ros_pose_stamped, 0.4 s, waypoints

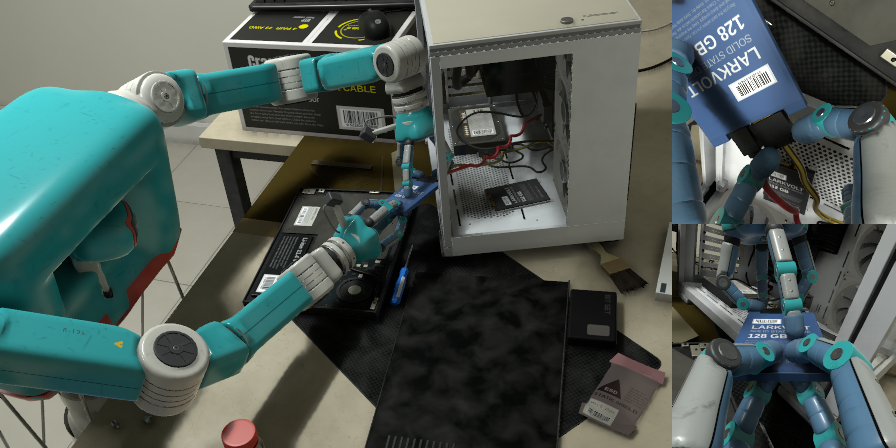R 471 315 104, 40 92 6, 81 -32 -49, 7, tips 0 -10 122, 10 0 122, 0 10 122, -10 0 122. L 502 416 105, 25 -25 -93, -95 13 -29, 16, tips 0 16 112, 77 0 121, 0 -13 112, -77 0 121. Camera 906 -751 936, -37 72 -59, 92 36 -14
right_pose: {position: {x: 0.4707, y: 0.3147, z: 0.1044}, orientation: {x: -0.650, y: -0.219, z: -0.487, w: 0.541}}
right_gripper: {position: 0.0074}
right_thumb: {thumb_x: 0.0000, thumb_y: -0.0105, thumb_z: 0.1220}
right_index: {index_x: 0.0103, index_y: 0.0000, index_z: 0.1222}
right_middle: {middle_x: 0.0000, middle_y: 0.0103, middle_z: 0.1221}
right_ring: {ring_x: -0.0100, ring_y: 0.0000, ring_z: 0.1221}
left_pose: {position: {x: 0.5022, y: 0.4160, z: 0.1047}, orientation: {x: -0.636, y: 0.750, z: -0.180, w: 0.015}}
left_gripper: {position: 0.0155}
left_thumb: {thumb_x: 0.0000, thumb_y: 0.0164, thumb_z: 0.1123}
left_index: {index_x: 0.0769, index_y: 0.0000, index_z: 0.1213}
left_middle: {middle_x: 0.0000, middle_y: -0.0126, middle_z: 0.1121}
left_ring: {ring_x: -0.0773, ring_y: 0.0000, ring_z: 0.1214}

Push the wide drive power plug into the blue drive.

right_pose: {position: {x: 0.4699, y: 0.3159, z: 0.1053}, orientation: {x: -0.649, y: -0.221, z: -0.486, w: 0.543}}
right_gripper: {position: 0.0000}
right_thumb: {thumb_x: 0.0000, thumb_y: 0.0060, thumb_z: 0.1116}
right_index: {index_x: -0.0227, index_y: 0.0020, index_z: 0.0921}
right_middle: {middle_x: 0.0010, middle_y: -0.0197, middle_z: 0.0971}
right_ring: {ring_x: 0.0169, ring_y: 0.0030, ring_z: 0.1029}
left_pose: {position: {x: 0.5012, y: 0.4118, z: 0.1043}, orientation: {x: -0.636, y: 0.750, z: -0.181, w: 0.014}}
left_gripper: {position: 0.0008}
left_thumb: {thumb_x: 0.0000, thumb_y: 0.0104, thumb_z: 0.1084}
left_index: {index_x: 0.0769, index_y: 0.0000, index_z: 0.1215}
left_middle: {middle_x: 0.0000, middle_y: -0.0045, middle_z: 0.1071}
left_ring: {ring_x: -0.0770, ring_y: 0.0000, ring_z: 0.1215}
